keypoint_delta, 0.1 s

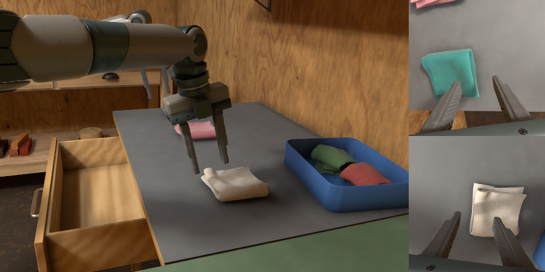R 22 326 701, 22 97 8, 92 -23 31, 58. L -158 312 1267, 23 97 8, -92 24 -31, 57. Base. Camera 1203, 1 35 94, 100 -3 0

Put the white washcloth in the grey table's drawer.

R517529505498501498499502498 L501501500 B500500500
